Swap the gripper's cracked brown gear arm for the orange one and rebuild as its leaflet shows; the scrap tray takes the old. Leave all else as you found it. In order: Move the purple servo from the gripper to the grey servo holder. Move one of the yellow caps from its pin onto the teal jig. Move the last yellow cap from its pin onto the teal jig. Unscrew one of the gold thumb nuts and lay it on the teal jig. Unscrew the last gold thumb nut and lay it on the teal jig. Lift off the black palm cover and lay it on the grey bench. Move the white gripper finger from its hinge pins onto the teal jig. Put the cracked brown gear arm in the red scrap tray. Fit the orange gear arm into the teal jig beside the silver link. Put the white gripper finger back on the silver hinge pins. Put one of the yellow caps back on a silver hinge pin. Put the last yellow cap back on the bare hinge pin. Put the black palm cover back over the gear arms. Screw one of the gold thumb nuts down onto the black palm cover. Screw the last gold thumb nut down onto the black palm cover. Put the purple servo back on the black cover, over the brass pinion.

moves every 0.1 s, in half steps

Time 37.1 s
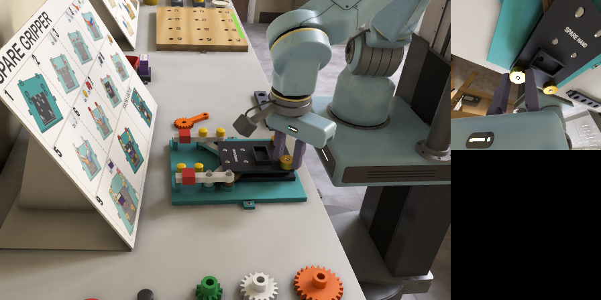C534 R529613411500600500422500562025e590527454

R495500494500448500500
R495502493500420500500
R497502490498400500500
R499502488498396500500
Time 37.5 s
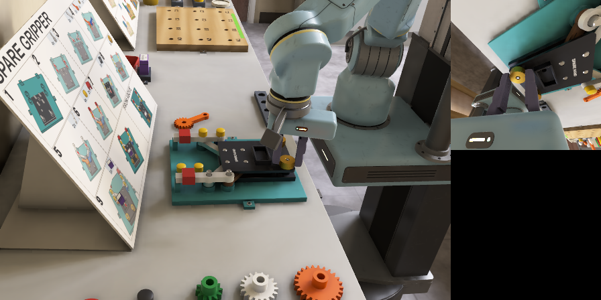C534 R529613410500600499400500505025e585525457

R501500488500392500500
R503500490500392500500
R505500489500392500500
R507500491500394500500
